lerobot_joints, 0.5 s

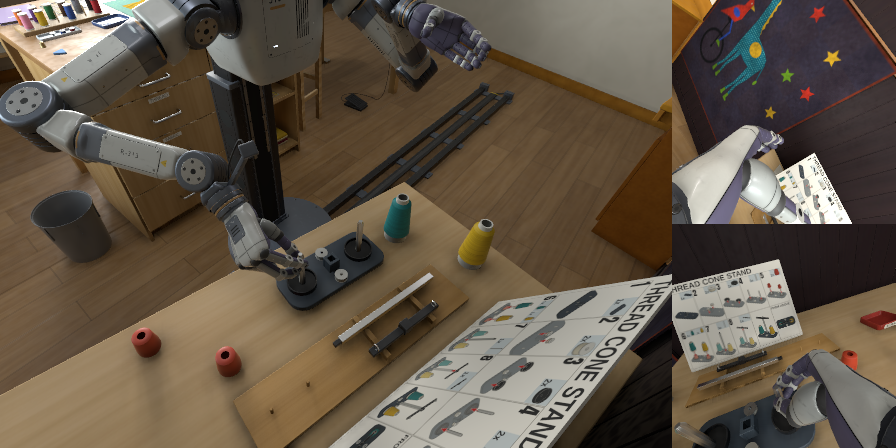R joints -20 73 5 119 28 -37 111, 533 -394 84, 53 52 -67, 70 -72 0, 3, tips 14 38 124, 24 55 126, 5 56 125, -10 41 57, -21 41 52. L joints 46 20 -40 134 2 -85 140, 544 23 348, 62 -78 -2, -76 -61 22, 96, tips 15 12 123, 21 -106 124, 4 -106 125, -13 -107 122, -28 -104 102. Torso joints 661. Base. Camera 837 -660 601, -44 53 -73, 76 65 2
{"right_j1.pos": -19.8, "right_j2.pos": 72.6, "right_j3.pos": 4.9, "right_j4.pos": 118.7, "right_j5.pos": 27.9, "right_j6.pos": -36.7, "right_j7.pos": 110.8, "right_grip.pos": 3, "right_thumb_x.pos": 14.0, "right_thumb_y.pos": 37.6, "right_thumb_z.pos": 123.7, "right_index_x.pos": 24.0, "right_index_y.pos": 55.1, "right_index_z.pos": 126.3, "right_middle_x.pos": 5.1, "right_middle_y.pos": 55.7, "right_middle_z.pos": 125.3, "right_ring_x.pos": -10.2, "right_ring_y.pos": 41.3, "right_ring_z.pos": 56.7, "right_little_x.pos": -21.5, "right_little_y.pos": 40.8, "right_little_z.pos": 51.7, "left_j1.pos": 46.2, "left_j2.pos": 19.8, "left_j3.pos": -40.2, "left_j4.pos": 134.1, "left_j5.pos": 2.0, "left_j6.pos": -85.3, "left_j7.pos": 139.7, "left_grip.pos": 100, "left_thumb_x.pos": 15.0, "left_thumb_y.pos": 12.0, "left_thumb_z.pos": 123.1, "left_index_x.pos": 21.1, "left_index_y.pos": -105.6, "left_index_z.pos": 124.2, "left_middle_x.pos": 4.0, "left_middle_y.pos": -106.2, "left_middle_z.pos": 125.3, "left_ring_x.pos": -12.6, "left_ring_y.pos": -106.9, "left_ring_z.pos": 121.5, "left_little_x.pos": -28.2, "left_little_y.pos": -104.4, "left_little_z.pos": 102.2, "t1.pos": 661.0, "forward.pos": 0.0, "left.pos": 0.0, "turn_left.pos": 0.0}

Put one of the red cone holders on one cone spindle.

{"right_j1.pos": -5.1, "right_j2.pos": 56.4, "right_j3.pos": -4.7, "right_j4.pos": 125.6, "right_j5.pos": 8.1, "right_j6.pos": -68.8, "right_j7.pos": 122.6, "right_grip.pos": 0, "right_thumb_x.pos": 20.0, "right_thumb_y.pos": 76.6, "right_thumb_z.pos": 101.7, "right_index_x.pos": 18.5, "right_index_y.pos": 31.4, "right_index_z.pos": 115.0, "right_middle_x.pos": 4.1, "right_middle_y.pos": 35.8, "right_middle_z.pos": 113.3, "right_ring_x.pos": -10.2, "right_ring_y.pos": 43.3, "right_ring_z.pos": 55.7, "right_little_x.pos": -21.5, "right_little_y.pos": 41.8, "right_little_z.pos": 50.7, "left_j1.pos": 46.3, "left_j2.pos": 19.7, "left_j3.pos": -40.3, "left_j4.pos": 134.0, "left_j5.pos": 1.9, "left_j6.pos": -85.4, "left_j7.pos": 139.7, "left_grip.pos": 100, "left_thumb_x.pos": 15.0, "left_thumb_y.pos": 12.0, "left_thumb_z.pos": 123.1, "left_index_x.pos": 21.1, "left_index_y.pos": -105.6, "left_index_z.pos": 124.2, "left_middle_x.pos": 4.0, "left_middle_y.pos": -106.2, "left_middle_z.pos": 125.3, "left_ring_x.pos": -12.6, "left_ring_y.pos": -106.9, "left_ring_z.pos": 121.5, "left_little_x.pos": -28.2, "left_little_y.pos": -104.4, "left_little_z.pos": 102.2, "t1.pos": 661.0, "forward.pos": 0.0, "left.pos": -0.1, "turn_left.pos": 0.0}
